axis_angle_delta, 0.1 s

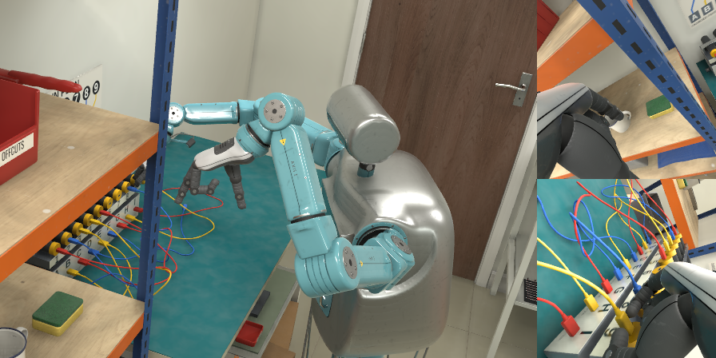R 634 -413 909, 33 -13 -94, 30 95 -3, 9, tips 19 30 106, 18 64 107, 7 44 66. L 475 300 1273, 0 0 -100, -100 0 0, 72, tips 15 12 123, 16 -105 124, 6 -44 74. Base. Camera 565 1471 1938, -14 -88 -46, -99 9 14

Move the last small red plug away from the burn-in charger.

right position: -0.8 0.4 0.9; gripper: 0.9; thumb: -0.1 0.0 0.0; index: -0.1 0.0 0.1; middle: 0.0 0.0 0.7
left position: 0.0 0.0 0.0; gripper: 7.2; thumb: 0.0 0.0 0.0; index: 0.0 0.0 0.0; middle: 0.0 0.0 0.0
base: 0.0 0.0 0.0
